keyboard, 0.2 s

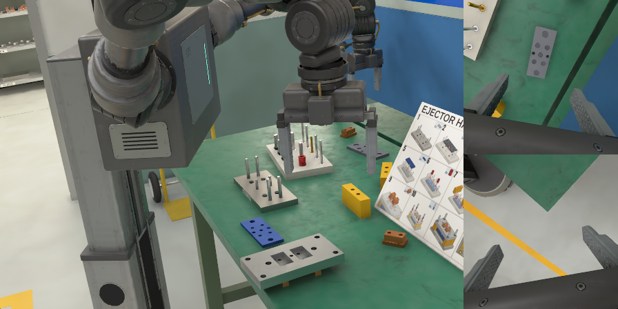R 104 347 823, 0 100 0, 96 0 -29, 110. L 361 536 1844, 0 100 0, 89 0 46, 86. Base. Camera 1568, -4 36 93, 99 11 0

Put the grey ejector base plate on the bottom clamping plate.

L> x8
